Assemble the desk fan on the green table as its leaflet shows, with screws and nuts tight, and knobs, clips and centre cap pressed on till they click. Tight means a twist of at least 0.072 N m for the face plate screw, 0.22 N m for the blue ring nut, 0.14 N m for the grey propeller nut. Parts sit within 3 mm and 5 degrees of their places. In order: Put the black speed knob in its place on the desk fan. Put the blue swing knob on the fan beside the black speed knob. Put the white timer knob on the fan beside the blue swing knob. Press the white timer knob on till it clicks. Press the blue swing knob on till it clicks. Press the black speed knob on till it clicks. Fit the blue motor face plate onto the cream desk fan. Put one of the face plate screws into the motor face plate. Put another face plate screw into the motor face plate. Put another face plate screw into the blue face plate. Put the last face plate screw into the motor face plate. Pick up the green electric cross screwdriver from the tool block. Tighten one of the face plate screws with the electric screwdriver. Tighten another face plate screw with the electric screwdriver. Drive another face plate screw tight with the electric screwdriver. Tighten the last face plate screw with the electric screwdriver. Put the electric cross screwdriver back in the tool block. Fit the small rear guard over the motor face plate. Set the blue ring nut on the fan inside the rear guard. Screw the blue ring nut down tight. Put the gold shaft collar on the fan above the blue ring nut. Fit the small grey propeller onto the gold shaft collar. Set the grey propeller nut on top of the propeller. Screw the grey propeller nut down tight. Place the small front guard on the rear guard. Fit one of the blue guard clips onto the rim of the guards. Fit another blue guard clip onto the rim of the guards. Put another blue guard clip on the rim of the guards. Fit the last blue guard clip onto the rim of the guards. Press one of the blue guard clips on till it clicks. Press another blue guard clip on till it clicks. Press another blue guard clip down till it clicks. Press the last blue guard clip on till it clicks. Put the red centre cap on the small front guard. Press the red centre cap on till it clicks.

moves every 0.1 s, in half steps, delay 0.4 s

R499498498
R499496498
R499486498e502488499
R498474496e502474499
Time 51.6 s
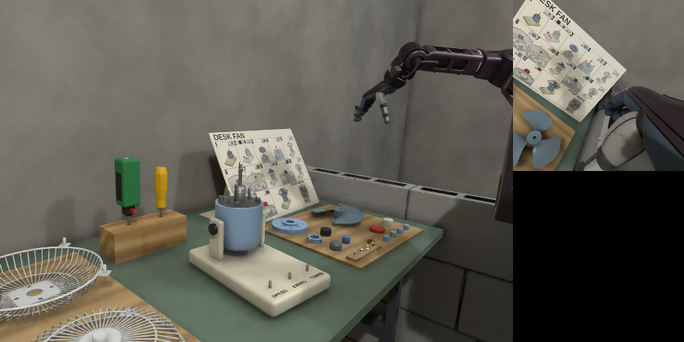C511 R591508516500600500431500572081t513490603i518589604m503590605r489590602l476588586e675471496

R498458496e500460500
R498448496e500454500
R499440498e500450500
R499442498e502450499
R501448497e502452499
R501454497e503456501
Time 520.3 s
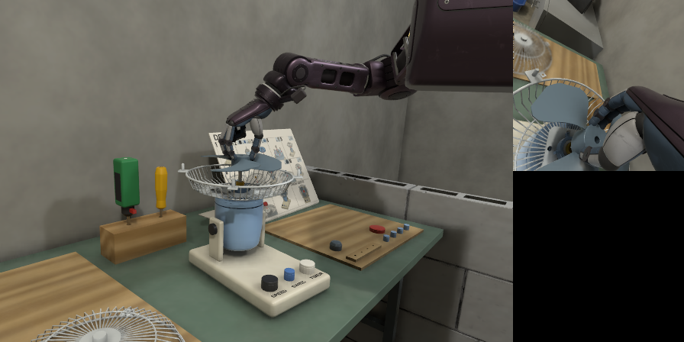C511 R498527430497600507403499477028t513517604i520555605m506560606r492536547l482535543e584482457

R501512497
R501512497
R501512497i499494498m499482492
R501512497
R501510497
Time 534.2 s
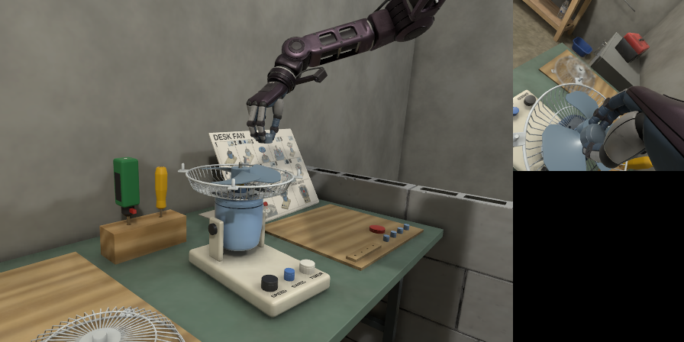C511 R509517437500600500435500424020t512523604i520555605m505557605r491536547l482535543e582451457

R472514486500470500500
R480518489503480501500t503523491
R489524494503488501500
R496518495502494499500
hold
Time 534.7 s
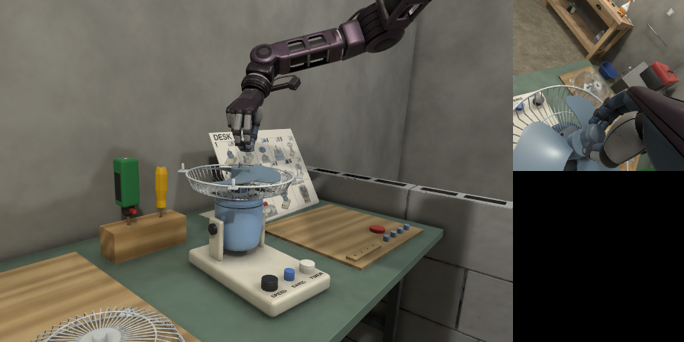C511 R500522433500600499463499407020t512523604i520555605m505557605r491536547l482535543e567457454

R501500497
hold
hold
hold
Rt502524491i498488496m500486494
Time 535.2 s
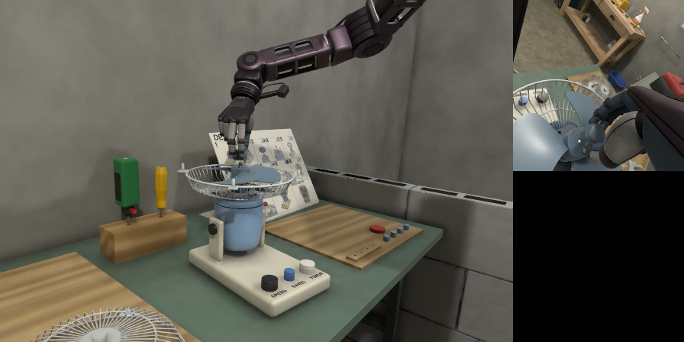C511 R498525432501600500471500404020t512523604i520555605m505557605r491536547l482535543e564459452

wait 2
R503500497
R504502498
R504504498
R502506499
R501506497
R501506497
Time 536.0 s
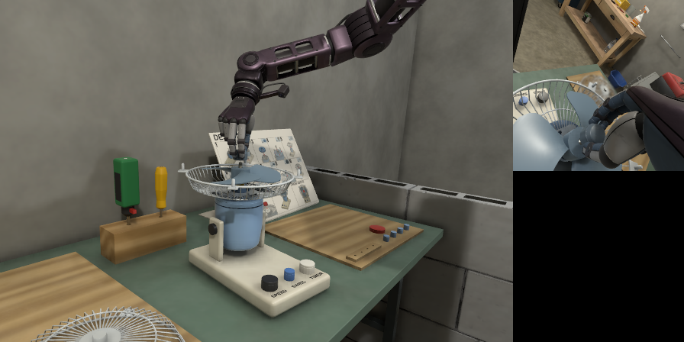C511 R498525432501600500471500404021t512523604i520555605m505557605r491536547l482535543e564459452

R501506497
R501508497
R501498497
hold
hold
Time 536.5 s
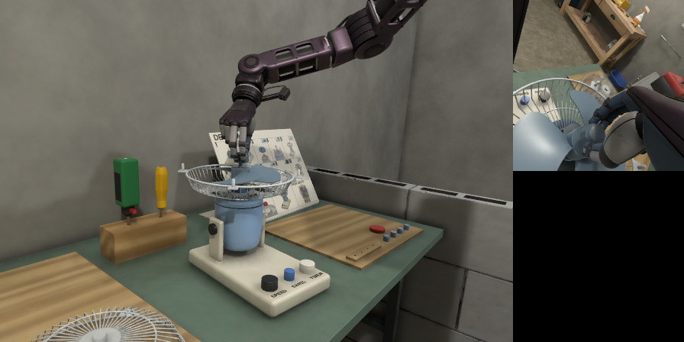C511 R499527432500600500471500404020t512523604i520555605m505557605r491536547l482535543e564460452

R501498497
hold
hold
R499492498
R501486497
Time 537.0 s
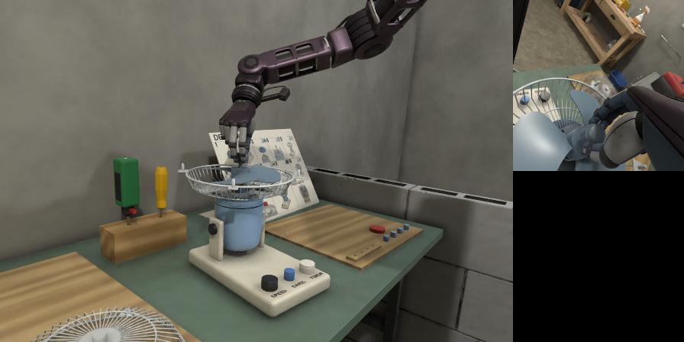C511 R499527432501600500471500404020t512523604i520555605m505557605r491536547l482535543e564460452

hold
R501494497
hold
hold
hold
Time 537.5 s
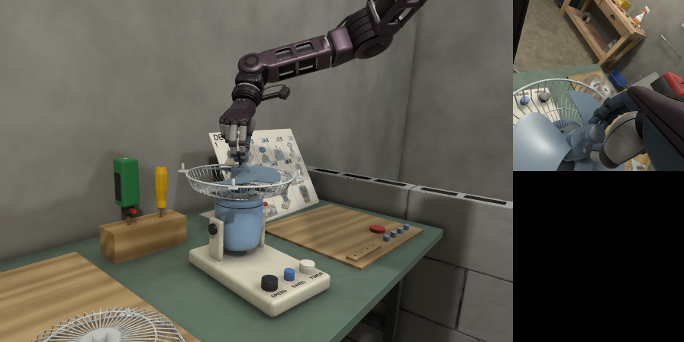C511 R499525432501600500471500404020t512523604i520555605m505557605r491536547l482535543e565459453

R497500497
R497504497
R497506497
R498508496
R500510496
R501510497
R501510497t504524491
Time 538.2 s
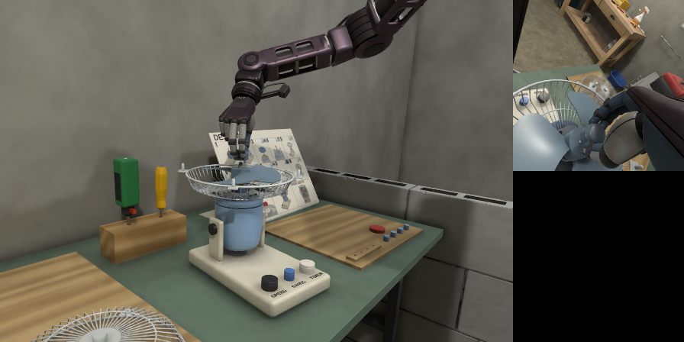C511 R498526432501600500471500404020t512523604i520555605m505557605r491536547l482535543e564460452

R501508497
R501506497
R501504497
hold
R501498497
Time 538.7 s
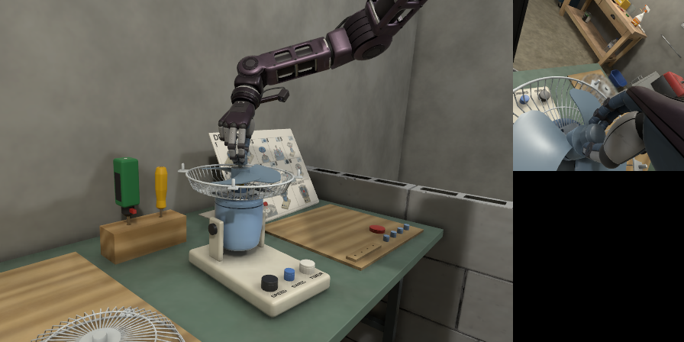C511 R498528432501600500471500404020t513523604i520555605m505557605r491536547l482535543e563461451

hold
hold
Rt501524491
hold
hold
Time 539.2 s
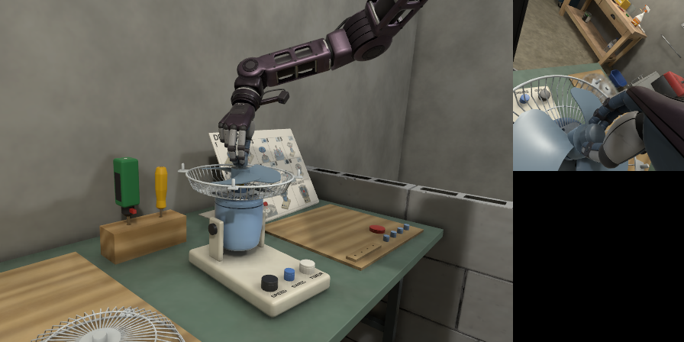C511 R498528432500600500471500404020t513523604i520555605m505556605r491536547l482535543e563461451

R501500497500504500500
R500502496500538500500
R499504498502578499500
R499504498502606499500
R500504500503614501500
R501504497501616502500
R501504497501616502500
R499504498498616501500
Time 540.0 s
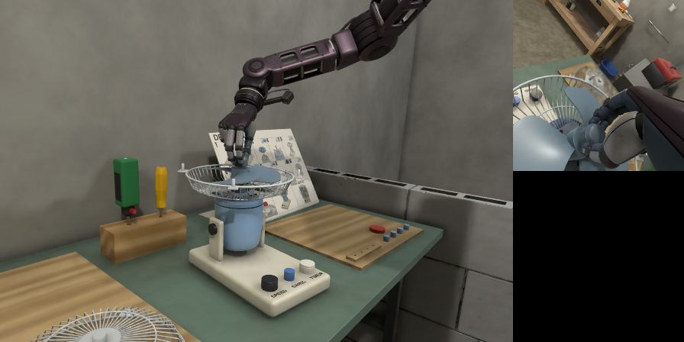C511 R498529432501600500443501418020t513523604i520555605m505556605r491536547l482535543e572460453

R499504498501618502500
R498504501501618502500
R498504501503614501500
R501502502503580501500
R501502502502542499500
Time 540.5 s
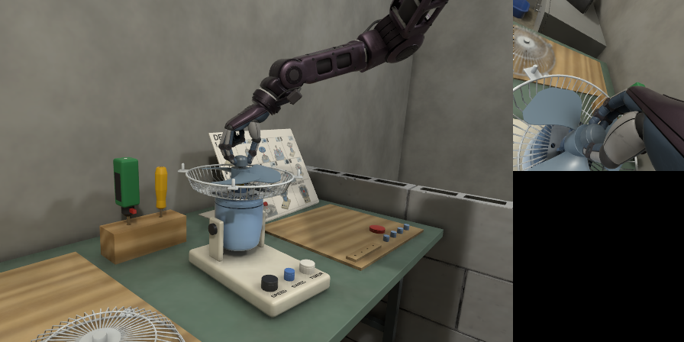C511 R498529432501600499400501496020t512523604i520555605m505557605r491536547l482535543e583466450

hold
hold
hold
R500504500500498500500t501514496i499493498m500492497
R500506500501496502500t500501500i500499500m500499500
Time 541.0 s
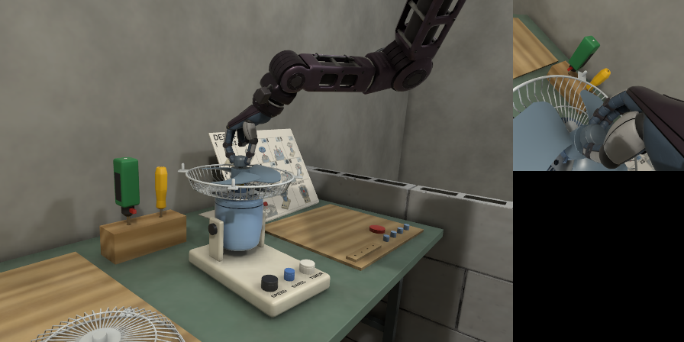C511 R498529432500600500418500557021t512523604i520555605m505557605r491536547l482535543e581477441

R502506499500494500500t500498500i500502500m500502500
R502506499500484500500t500497500i500504500m500504500
R500506500501448497500t499494500i500507500m500507500r500500501l500500501
R499502498502408499500t500494500i499507500m500506500l500499503
R499498498500386500500t500496500i500504500m500503500r500498505
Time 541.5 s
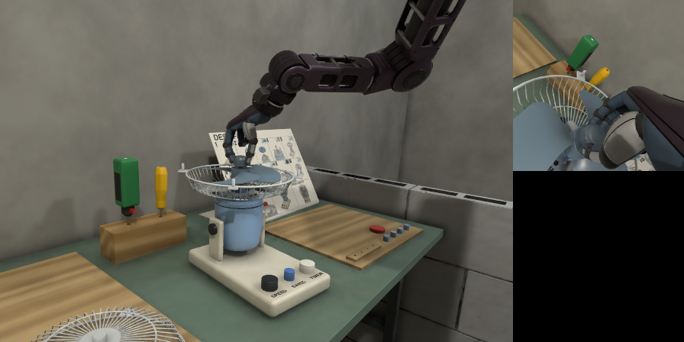C511 R498529432499600500417499556023t513521604i520555605m505557605r491536547l482535543e582477442

R499498498498386501500t500499500r500499503l501498505e479412557
R498496501498396501500l500500503e457412551
R497496503499408503500r500500502e449422539
R497496503499418503500l500500501
R497496503500414500500l501499502
